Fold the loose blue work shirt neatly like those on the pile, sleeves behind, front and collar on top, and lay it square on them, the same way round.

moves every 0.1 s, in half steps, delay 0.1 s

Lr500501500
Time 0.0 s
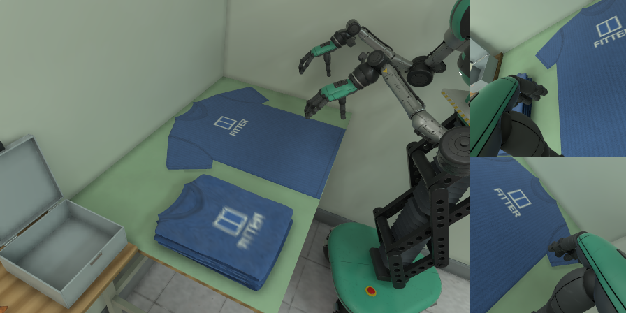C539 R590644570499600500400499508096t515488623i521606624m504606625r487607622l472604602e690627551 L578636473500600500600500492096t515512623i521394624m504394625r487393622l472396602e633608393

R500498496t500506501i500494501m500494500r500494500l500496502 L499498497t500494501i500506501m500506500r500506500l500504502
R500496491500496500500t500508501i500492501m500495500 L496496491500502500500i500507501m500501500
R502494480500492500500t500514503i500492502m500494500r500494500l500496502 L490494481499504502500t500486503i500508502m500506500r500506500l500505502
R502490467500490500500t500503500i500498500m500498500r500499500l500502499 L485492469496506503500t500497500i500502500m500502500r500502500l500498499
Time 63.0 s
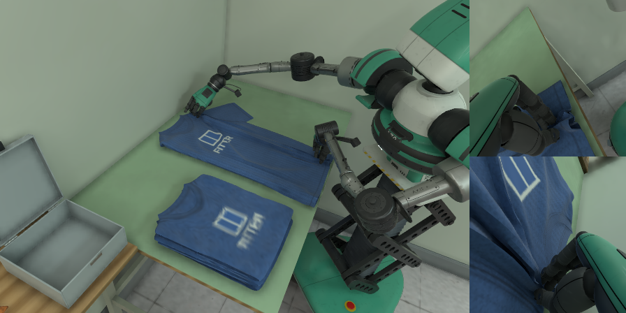C539 R467697554462591515454496411001t515528623i520546624m505543624r488547621l473588610e571631551 L594696489500600500460500408003t513466625i518448626m504448626r488454621l472424609e597654387

R494490490 L493490487
R493480484 L493482484500498500500l501502500
R492472482t502516495i499490495m500497498 L492476482t505469487
R489466478502502501500t501508498i500494497m500499499l500502499 L492470477
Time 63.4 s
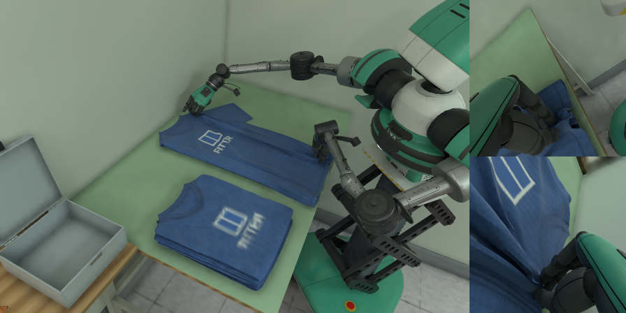C539 R465694551462591515454496411001t515528623i520546624m505544624r488547621l473588610e571630551 L592694487500600500461500408003t514466625i518448626m504448626r488453621l472426609e597653385

R487464474 L491466475m500509496l500501500
R488464473501502503500 L489466474498498499500i502518492
R488464473 L488466473l500501500
R487464474 L489466474l500501500
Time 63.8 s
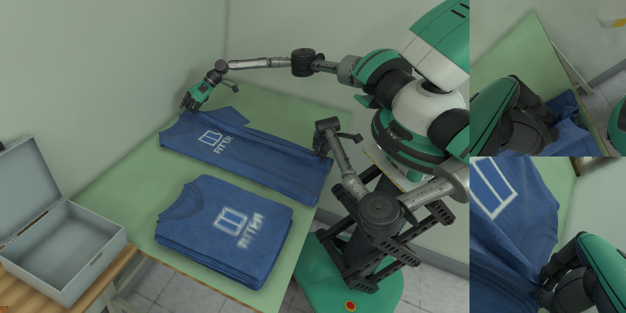C539 R463687546461591517453496412002t515528623i521546624m504544624r488547621l473587610e571627552 L590687481500600500462500408003t513465625i518447626m503448626r488453621l473428609e596651380

R488464473 L489466474500498500500t505469486
R488464473501502503500 L488464473m501510495l500501500
R488464473 L488464473498498499500l500501500
R488462473499502502500 L488464475
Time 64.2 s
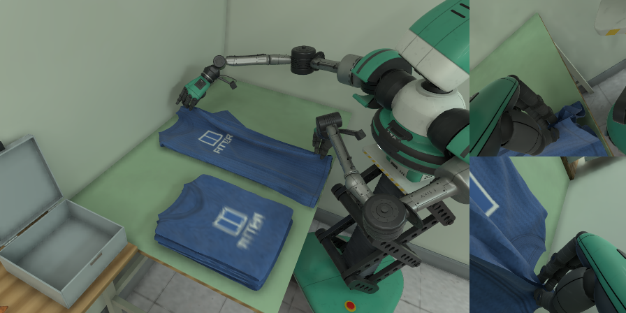C539 R460679540460590517452496412002t515528623i521546624m504544624r488546621l473587610e570624552 L588679475500600500463500407003t514465625i519447626m503449626r488453621l473429609e596648376

R486464472499502502500 L489466474l500501500
R486464472 L488466473500498500500i500519492l500501500
R488464473501502503500 L489464471l500502500
R488464473 L489464471
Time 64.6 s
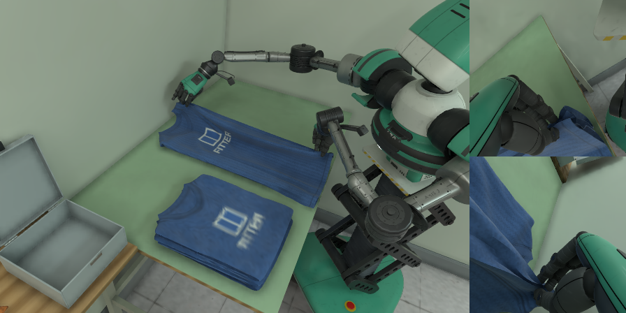C539 R457672534460590517451495413002t515528623i521546624m504544624r488546621l473587610e569622551 L585672470500600500464500407002t514465625i521447626m502449626r488453621l472430609e596645372

R486464472501502503500e493484492 L489464474t504469487
R487466470i499494498e490482490 L489466474498498499500l500502500
R486466472499502502500 L488466473
R487466470499502502500 L489466471500498500500
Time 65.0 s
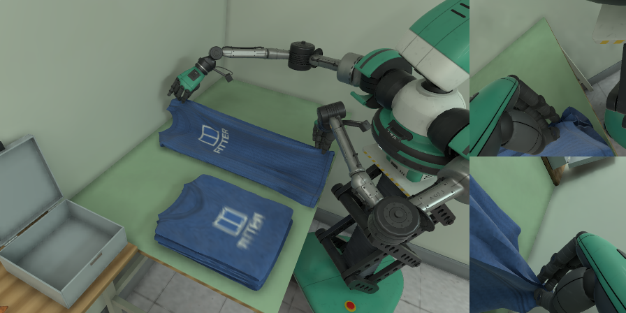C539 R454664528458589518450495413002t515528623i521546624m504544624r488546621l473587610e567619549 L583664464500600499465499406002t515465625i523448626m502449626r488453621l472432609e596642368

R487466470501502503500m500499500 L487468470500498500500t504469486l500502500
R487466470501502503500 L487468470
R485468469501502503500 L487468470498498499500
R485468469500502504500 L487468470l500502500
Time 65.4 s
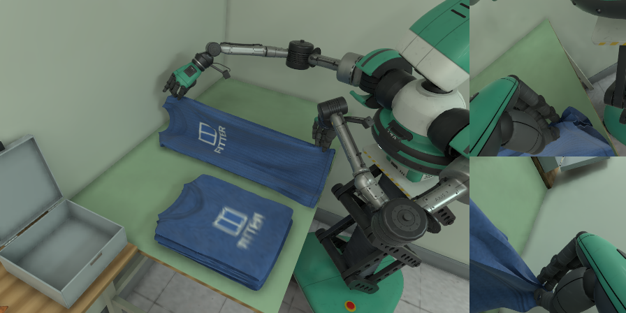C539 R451657522457588519449494414002t515528623i521546624m504544624r488546621l473587610e564617546 L580657458500600500466500406002t515465625i523447626m502449626r488453621l472434609e597639364

R485468469 L487468470500498500500
R486468467501502503500 L485470469e504480480
R486470467501502503500 L485470469500498500500l501502500
R486470467 L485470469
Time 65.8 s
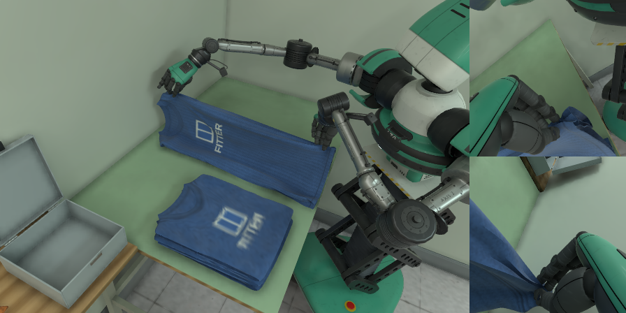C539 R447651515456587520448493415002t515528623i521546624m504544624r488547621l473587610e561615542 L577651451500600500467500406002t515465625i523447626m502449626r488453621l472435609e597635360

R486470467499502502500 L485470469498498499500
R484468466500502504500 L485470469l500502500
R484470466500502504500 L486470467500498500500
R486472467 L486470467500498500500
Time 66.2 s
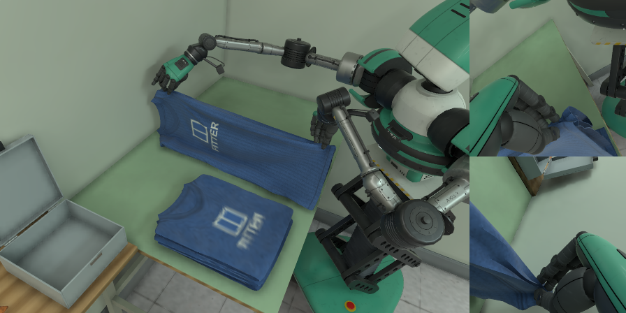C539 R444644508454587520447492416002t515528623i521546624m504544624r488547621l473587610e558613538 L574644445500600499468499405002t515465625i523447626m502449626r488453621l472437609e598632357

R485470465499502502500 L486472467l501502499
R484472466501502503500 L486472467500498500500
R486472467501502503500 L483472468
R487474470501502503500 L487476470
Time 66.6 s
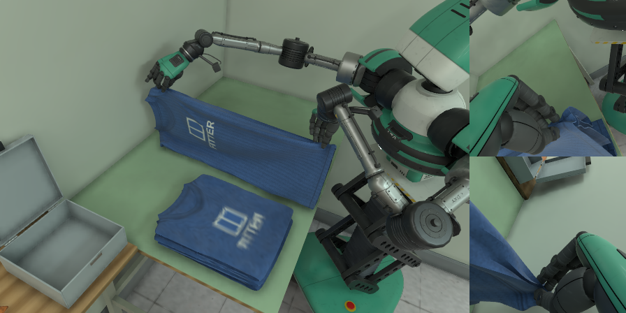C539 R441638501453586521446491416002t515528623i521546624m504544624r488547621l473587610e555611531 L570638437500600500470500405002t515465625i523447626m502449626r488453621l473439609e599629354

R488478473 L489478474
R490482476499502502500 L491482479498498499500
R494486483 L493486484
R496490491 L495490488
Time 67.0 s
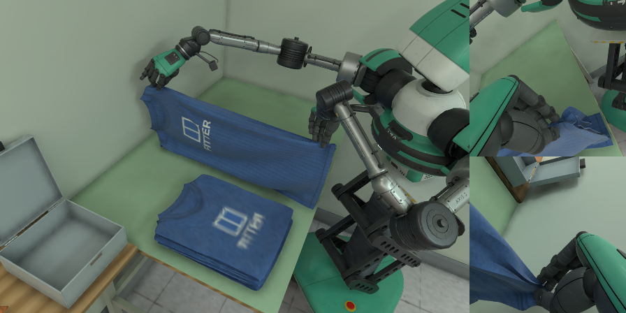C539 R438634495453585521445490417002t515528623i521546624m504544624r488547621l472587610e553608525 L568634432501600500470500405002t515465625i523447626m502449626r488453621l473439609e600627353

R497494494 L497494494
hold
hold
R500498500
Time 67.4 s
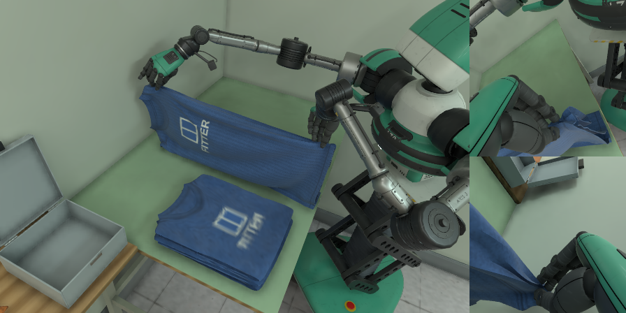C539 R438633494452585521445490417002t515528623i521546624m504544624r488547621l472588610e552608523 L567633431501600499470500404002t515465625i523447626m502449626r488453621l473439609e600627352

hold
hold
hold
hold
L503498499
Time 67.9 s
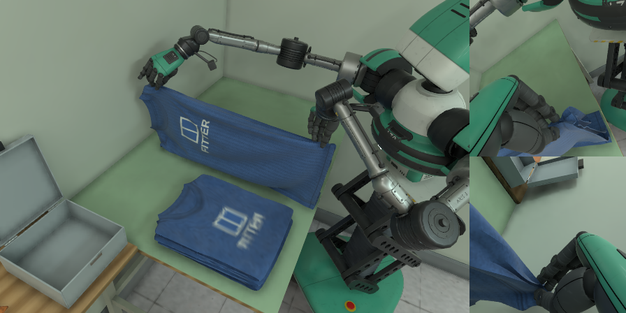C539 R438633494452585521445490417002t515528623i521546624m504544624r488547621l472588610e552608523 L567633431501600499470500404002t515465625i523447626m502449626r488453621l473439609e600627352

hold
L503500499
hold
hold
hold
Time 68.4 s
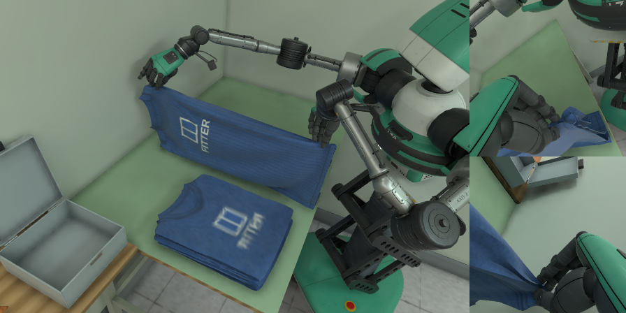C539 R438633494452585521445490417002t515528623i521546624m504544624r488547621l472588609e552608523 L568633431501600499470500404002t515465625i523447626m502449626r488453621l473439609e600627352

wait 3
R502500501 L502500501
R504502505 L504502505
R506506510 L506506510
R507510516 L508510514
R510516519 L510516519501500503500
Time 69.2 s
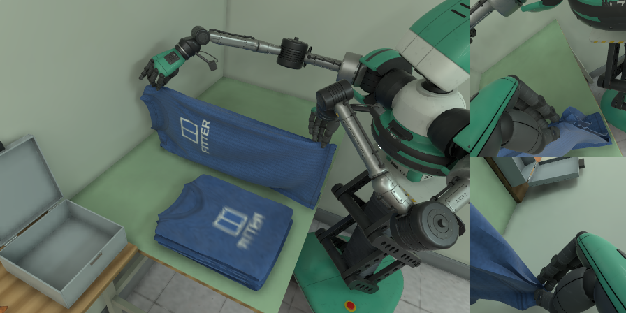C539 R438634496452585521445490417002t515528623i521546624m504544624r488547621l472588609e553608524 L568634432501600499470500405002t515465625i523447626m502449626r488453621l473439609e600627353

R511520522500498500500 L513520523
R513522523e511508529 L514522524500502500500
R513524526501498498500e512506527 L514524524
R513524526e511504526 L515524527502502501500
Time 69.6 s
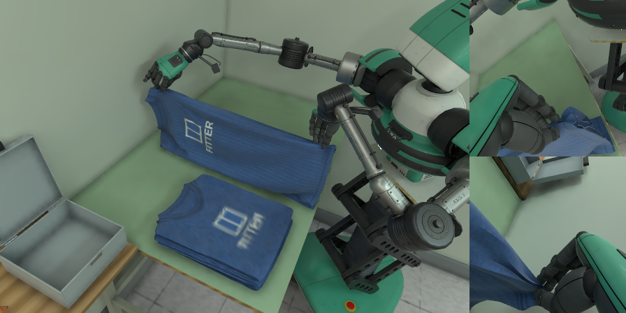C539 R441639500452585521446490417002t515528623i521546624m504544624r488547621l472588609e555610530 L571639437500600499470499405002t515465625i523447626m502449626r488453621l473439609e600629354

R513526526e511508526 L514524528
R513524526499498497500e513512523 L513524526
R512524527 L513524526500502500500
R513524526 L513526526
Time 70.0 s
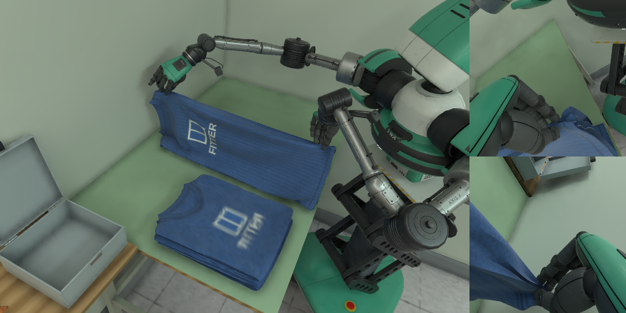C539 R443644506453586521447491416002t515528623i521546624m504544624r488547621l472588609e557612536 L573644443499600500469500405002t515465625i523447626m502449626r488453621l473439609e599632356

R513524526501498498500 L513524526
R512524527 L513526526
R512526525499498497500 L514526524e499508506
R512526525 L513526523500502500500e498506508
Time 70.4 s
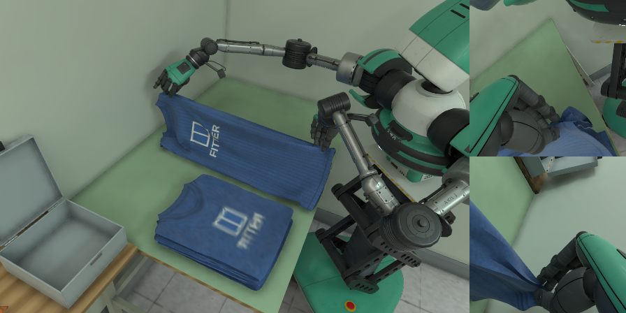C539 R446650511454586520447492415002t515528623i521546624m504544624r488547621l472588609e560615540 L576650448500600500468500405002t515465625i523447626m502449626r488453621l473439609e599635358

R512526525499498497500 L513526523
R513526526 L513526526
R512526525501498498500 L513526526
R512526525 L512526525500502500500
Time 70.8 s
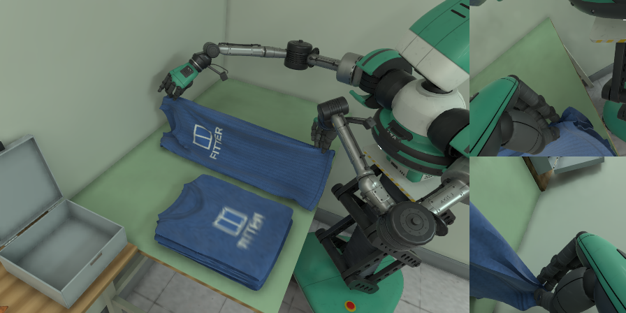C539 R449656516455587520448492415002t515528623i521546624m504544624r488547621l472588609e562617544 L578656454500600500467500406002t515465625i523447626m502449626r488453621l473439609e598637360

R512526525499498497500 L513526523
R512528525 L513526523
R510528524 L513528523
R511528522501498498500 L513528523502502501500
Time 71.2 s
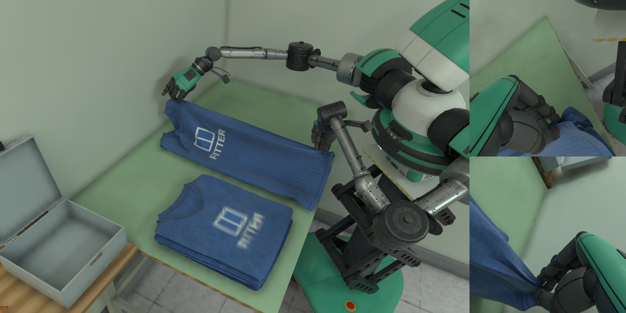C539 R451662522456588519449493414002t515528623i521546624m504544624r488547621l472588609e564619546 L581662459500600500466500406002t515465625i523447626m502449626r488453621l473439609e597640363

R511528522 L513528523
R512528525501498498500 L511528522500502500500
R512528525499498497500 L511528522
R511528522499498497500 L513528523
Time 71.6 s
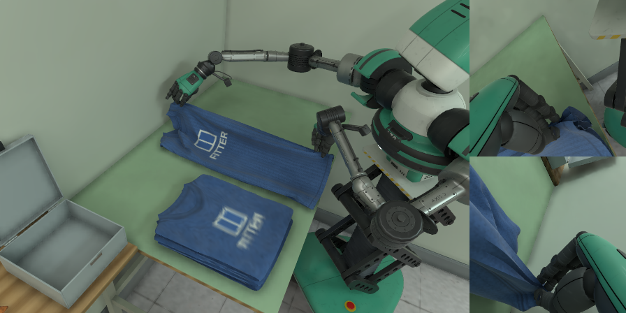C539 R453668527457588519450494414002t515528623i521546624m504544624r488547621l472588609e566621548 L583668464500600500465500406002t515465625i523447626m502449626r488453621l473439609e597643366

R511528522 L513528523
R511528522501498498500 L512528520500502500500
R511530522 L512530520
R511530522499498497500 L511530522
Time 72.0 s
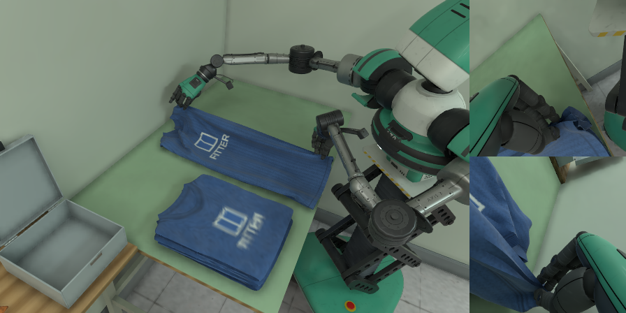C539 R455674531458589518451495413002t515528623i521546624m504544624r488547621l472588609e568623549 L585674468500600500464500407002t515465625i523447626m502449626r488453621l473439609e597646369

R510528524 L511528522502502501500
R511528522499498497500 L511528522
R511530522 L513530523
R511530522501498498500 L511528522
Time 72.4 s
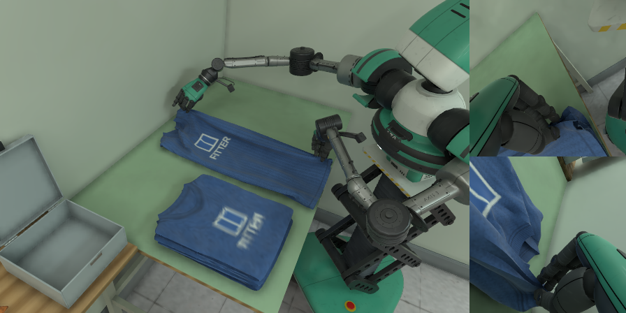C539 R458681536459590517452495412002t515528623i521546624m504544624r488547621l472588609e569625550 L588681473500600500463500407002t515465625i523447626m502449626r488453621l473439609e598649373

R511528522502498496500 L512528520500502500500
R511530522500498496500 L512528520
R509528521499498497500 L512530520500502500500
R510528519 L511528522
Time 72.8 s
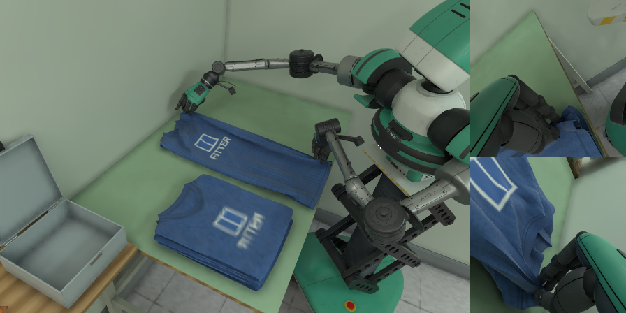C539 R460687541461591517453496412002t515528623i521546624m504544624r488547621l472588609e569627550 L590687478500600500462500407002t515465625i523447626m502449626r488453621l473439609e598651376

R508526518501498498500 L510526519
R508522518 L509522516500502500500
R506516510499498497500 L507516513
R504512509 L505512507
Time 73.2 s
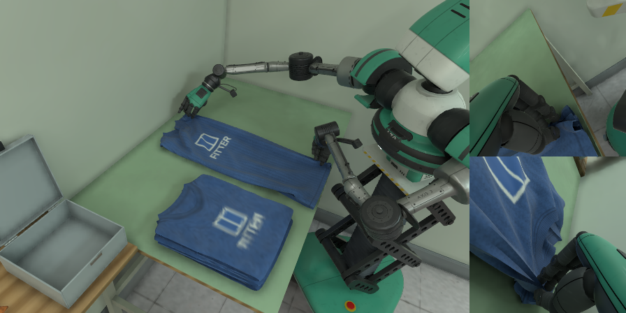C539 R462692544462591517454497411002t515528623i521546624m504544624r488547621l472588609e569630549 L592692482500600500461500408001t515464625i523447626m502449626r488453621l473439609e598654380

R502508505 L503508504
hold
R502500501
hold
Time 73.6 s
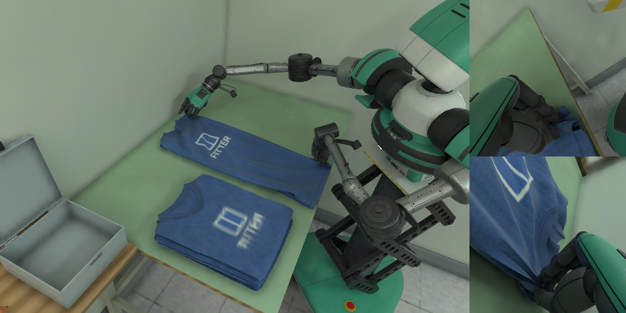C539 R462694545462591516454497411002t515528623i521546624m504544624r488547621l472588609e568630548 L592694482500600500461500408001t515464625i523447626m502449626r488453621l473439609e599655381

hold
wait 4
R501500503 L501500503
R502500505 L503500504
R501502510 L503500506
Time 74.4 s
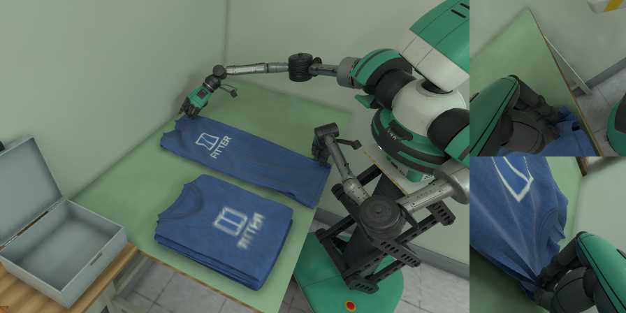C539 R462694546463591516454497411002t515528623i521546624m504544624r488547621l472588609e568630548 L592694483500600500461500408001t515464625i523447626m502449626r488453621l473439609e599655381

R502502513 L502500508
R504502514 L502502508
R504502514 L502502508
R503502515 L502500508
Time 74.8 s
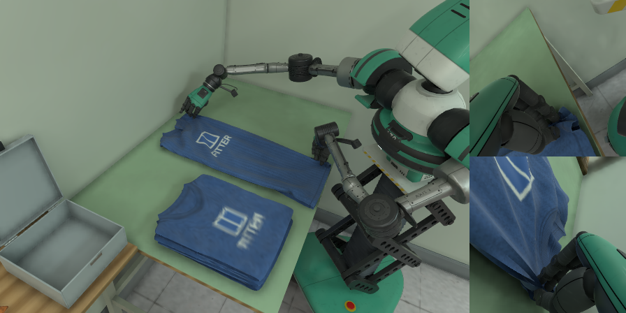C539 R463694548463591516454497411002t515528623i521546624m504544624r488547621l472588609e568631548 L593694484500600500461500408001t515464625i523447626m502449626r488453621l473439609e598655382

R502502513 L502500508
R501502510 L502502505
R502500508 L502502505e496494503
R502500505 L501500503
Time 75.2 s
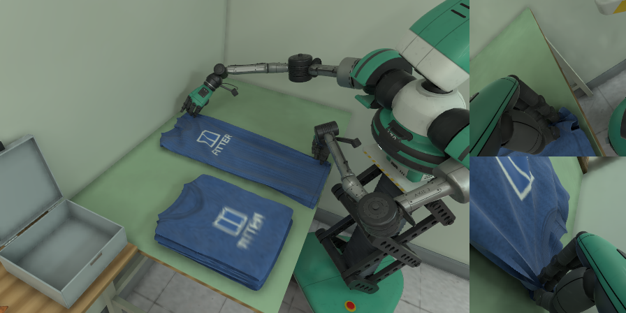C539 R463695550463591516454497411002t515528623i521546624m504544624r488547621l472588609e568631548 L593695486500600500461500408001t515464625i523447626m502449626r488453621l473439609e598655384

Rt501510498i499493497m500498499
Rt501509498i499494498m500499499
hold
Ri500495498 Lt503470487l500499500
Rt500503499i501505501m500509502r499509502l500501500 Lt502482493i497508497m502500498r499491502l500495501
Rt500492501i501523504m499525503r496526504l500500499 Lt500506499i498486500m500481501r498476502l499489502
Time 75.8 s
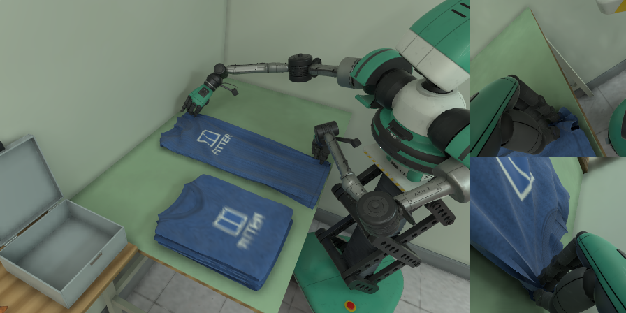C539 R463695551463591516454497411002t515527624i521545624m504544624r488547621l472588609e568631548 L593694486500600500461500408002t515464625i523447626m502449626r488453621l472439609e598654384

Rt500484501i500532503m500534502r499534501l500497500 Lt500523500i500474500m500468501r499467501l499484501
Rt500482501i500533501m500526500r498527499l500497500 Lt500528500i499475499m501473499r500470499l500482500
Rt500488500i499524497r500513498 Lt500524500i500479498m501483498r502484498l501486499
Rt500496500i500512497m500508499r501505498l501499500 Lt500509499i499491498m501495498r501494499
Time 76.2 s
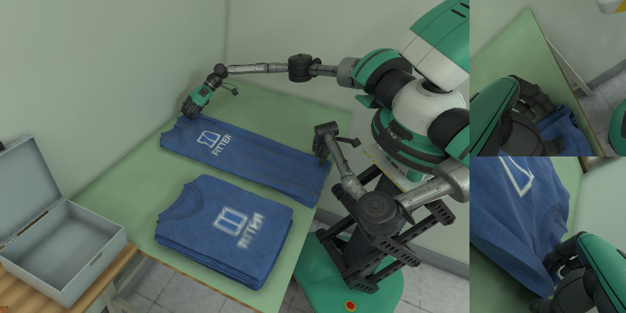C539 R463695551463591516454497411049t515513625i521576627m504577626r486580623l472586609e568631548 L593695486500600500461500408049t515485625i521423626m503419626r486420622l471420610e598654384

Ri500504499r502502499 Lt500502500
Lt500499500
Ri500499500 Li500500501
hold
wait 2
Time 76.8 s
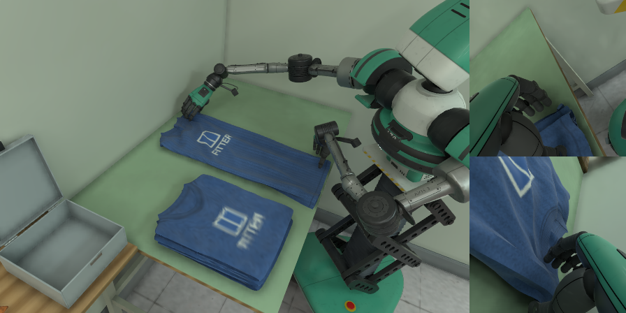C539 R463695551463591516454497411057t515511625i521583625m504583626r487583622l473585609e568631548 L593695486500600500461500408058t515490624i521417626m504417625r487417622l472415609e598654384

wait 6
R503500504 L503500504
R503500506 L503502506
R507502513 L507502513
R510502519 L510502519
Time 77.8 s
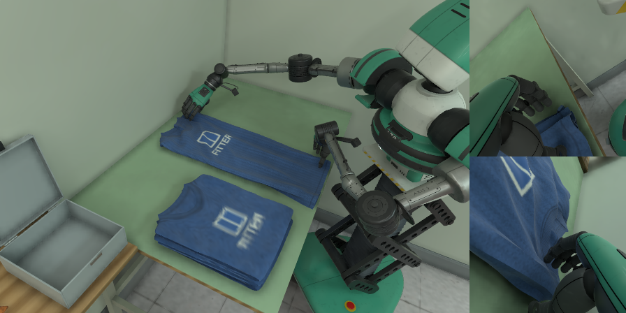C539 R464695552462591516454497411057t515511625i521583625m504583626r487583622l473585609e568631548 L593695487500600500461500408058t515490624i521417626m504417625r487417622l472415609e598654384

R513502526 L512502525
R516498529 L513500530
R519492531e513488518 L514492533
R520484529 L513484535
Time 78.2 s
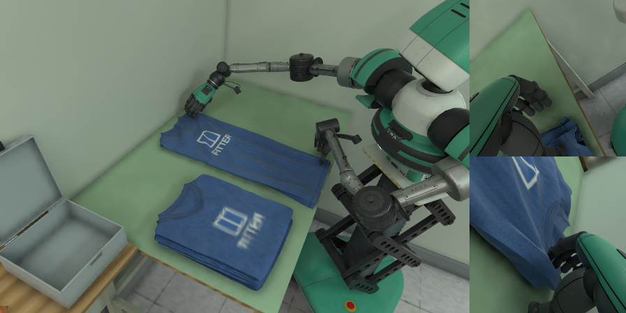C539 R467695557462591516454497411057t515511625i521583625m504583626r487583622l473585609e570631549 L596695493500600500461500408058t515490624i521417626m504417625r487417622l472415609e597655389

R518476521 L509478525
R517472511 L506472515
R514468503498500499500 L501468503500498500500
R512466495 L496466495500496500500
